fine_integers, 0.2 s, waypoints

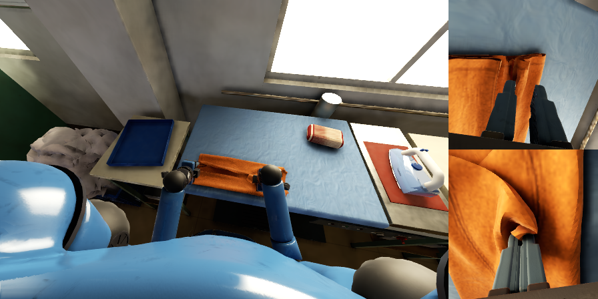R 413 -109 845, 25 0 -97, -97 -1 -25, 3. L 420 212 907, 67 0 -74, 74 0 67, 20. Base. Head 10 55. Camera 101 13 1552, 56 10 -82, 18 -98 0
41344,-10897,84498,-20997,20764,-2620,285,41982,21174,90709,17916,17951,6868,1971,0,0,0,1760,9608

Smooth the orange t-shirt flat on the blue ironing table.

41344,-10898,85070,-20941,20712,-2688,0,41980,21171,90709,17917,17950,6870,1971,4,5,3,1762,9608
